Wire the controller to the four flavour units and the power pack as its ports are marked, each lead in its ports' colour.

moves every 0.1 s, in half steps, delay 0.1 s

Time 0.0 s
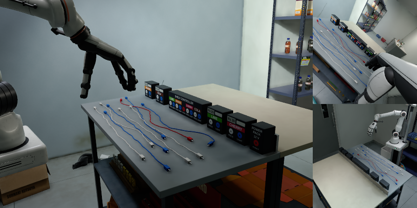C516 R456554483499600500580501561136t521485675i530648677m506649678r482650673l460647646e338473495

hold
Ri499500500m500498500
Ri497500500m500473498r500485502l500497502
Ri494500500m501437479r501441491l502469509
Ri493500499m502422446r502416458l509424494
Rm503443439r503428424l511413455
Rm502476455r501466433l506444432
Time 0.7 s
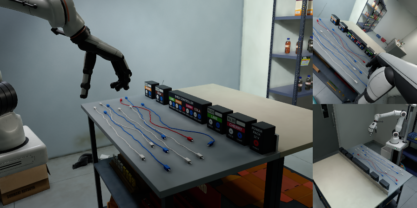C516 R456554483499600500580501561104t521484675i523646677m507574641r484574648l466590651e338473495

Rm501495482r501493464l502483451
Rm500498491r501500491l501501480
Rt500503501i502506498m500500494r501500498l501500496
Rt502506501i507506499
Rt504520504i507489503r500500499
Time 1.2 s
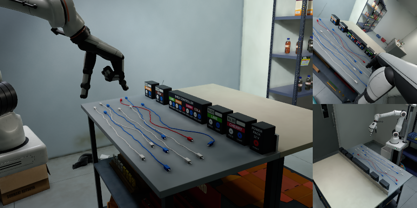C516 R456554483499600500580501561095t522487676i524644678m508562606r486556595l470554588e338473495

Rt504534505i506486504
Rt504532503i506486503
Rt503530501i504486502
Rt503520499i503485502
Rt501515498i500486501
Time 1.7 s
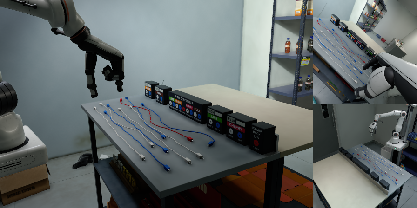C516 R456554483499600500580501561039t528530680i533620683m509562606r486556594l470554588e338473495

Rt501509498i499486500
Rt501507498i499486500
Rt501506498i499486499
Ri499486499
Ri498486498
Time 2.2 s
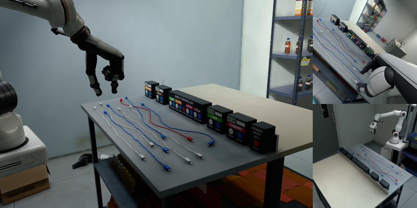C516 R456554483499600500580501561015t529543677i532598683m509562606r486556594l470554588e338473495

Ri499486497
Ri499486497 B504498500
Ri499489497 B516493500
Ri499491497 B530487500
B542482500
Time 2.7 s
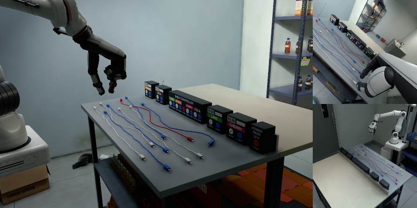C516 R460554484500600500580500561005t529544677i530579679m509562606r486556594l470554588e341473496

Ri500496498 B548479500
Ri500496498 B549479500
B544481501
Ri500497498 B534485501
B519491500
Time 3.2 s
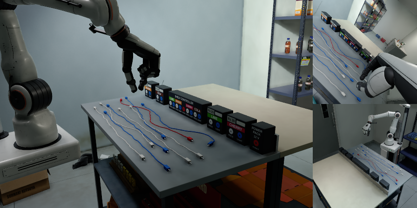C516 R489555492499600500579501561001t529544677i530572675m509562606r486556594l470554588e371472503

hold
hold
hold
Rl501500500
hold
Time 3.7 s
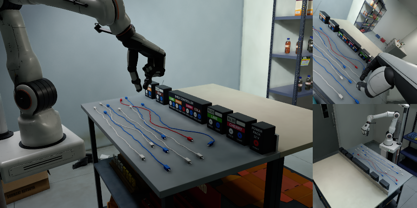C516 R490554492499600500580501561001t529544677i530571674m509562606r486556594l470554588e372473503

hold
hold
R510508503t492502500i498505502r500501499l500502497
R523518504500502500500i494516504
R536528506503508501500l500501498
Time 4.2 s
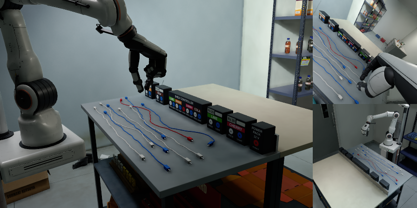C516 R493556492499600500580501560003t523545677i528576677m509562606r486557594l470555586e375472502

R546536508503516503500t498501500l500500499
R553542510505526502500i497503500
R555544511507532502500
R553544510510536503500
R550540509509538501500
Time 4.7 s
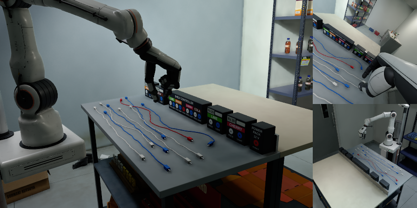C516 R506568495494600507592502539007t521546677i522586678m509562606r486557593l469555585e386471498

R548538510509538501500
R544538509509538501500
R543536507508538499500
R541536506510538498500
R540534509510538498500
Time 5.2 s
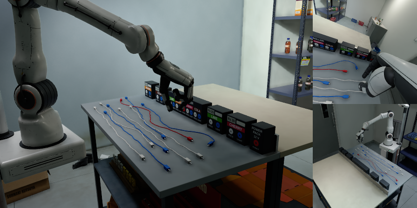C516 R519578498496598518600504505007t521546677i522586678m509562606r486557593l469555585e396471496

R538534509507538497500
R537534508507536497500
R535534508509536497500
R533532507507534497500
R527528509507528495500
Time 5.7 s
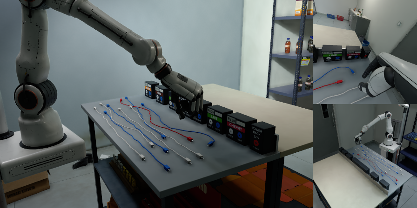C516 R528587500502597525597504475007t521546677i522586678m509562606r486557593l469555585e404472495

R524524508505524496500
R522522507505522496500
R521520505503520497500
R517520504503516497500
R515518505504516499500
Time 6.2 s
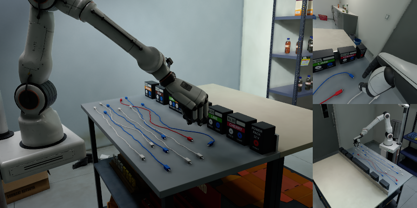C516 R536594502511595529589504454007t521546677i522586678m509562606r486557593l469555585e413474496

R515516505504516499500
R515516505503514497500
R515518505503514497500
R515518507503514497500
R518520508503516497500
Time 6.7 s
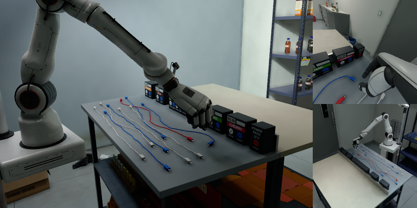C516 R540600504516594530582504443007t521546677i522586678m509562606r486557593l469555585e419476498

R518520508505516496500
R518524508504516499500
R516526509504512499500
R515524511503510497500
R512522510
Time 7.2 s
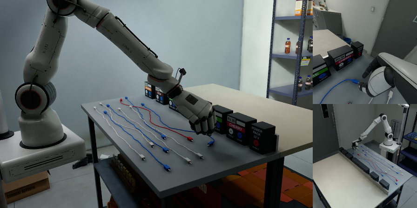C516 R546607507522593531574505433007t521546677i522586678m509562606r486557593l469555585e427479500

R510518509
R504510505
R499502503
R498498501
hold
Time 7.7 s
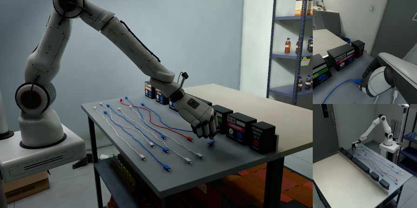C516 R547610508522593531574504433007t521546677i522586678m509562606r486557593l469555585e430481501

hold
R503508503
R509518507
R512528510
R512530510
R507530508
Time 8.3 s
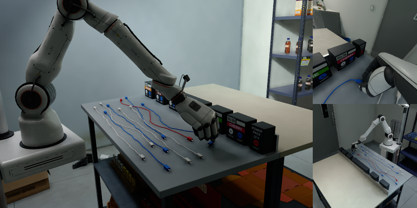C516 R550615510522593531574505433007t521546677i522586678m509562606r486557593l469555585e435484502

R503524503
R501514502
R500508500
R498508501
hold
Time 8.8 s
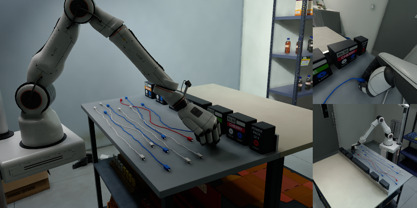C516 R551619510523592531574504433006t521546677i522585678m509562606r486557593l469555585e438485502

Ri499502501
hold
Rt500504500i500500501
R496504501t500506500i500497501
R496500501i500496501
Rt499506500i500494500
Rt500501499i501496499
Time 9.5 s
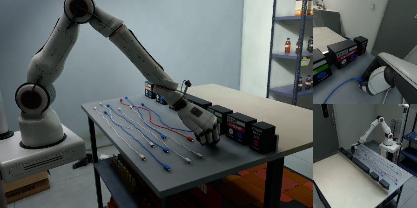C516 R551619510523592530574504433001t522551677i522583679m509562606r486557593l469555585e437485502

Rt500506498i501493497m500500498r500500499l501500499
Rt501510496i502489496m500499495r500500496l501501496
Rt501514496i502487496
R498500501m500500495r500500496l501501496
Rm500500495r500500496l501501496
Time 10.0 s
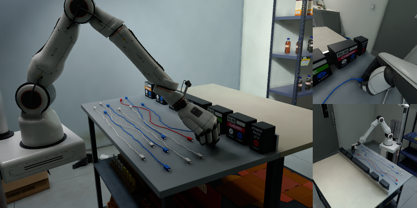C516 R551619510523593530574504433000t521552676i523581678m509562602r486557590l470556582e437485502

Rr500501496
Rm500500496r500501496l500501497
R498494501m500500496r500501496l500501497
R498486501
R497476499500498500500t501511496i501490496m500500496r500501496l500501497
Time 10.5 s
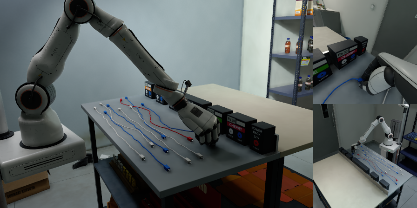C516 R551619510523593531574504432000t521552677i523581679m509562596r486558584l470558577e437485502

R497472497499496503500t501507498i501493498m500500496l500501497
R496480495500492504500t501506498i500495498m500501497r499502498
R499488496500490506500r499502500l501500500
R499494496498490507500i501494498m500501501
R499494498498490507500r500500501l501499501
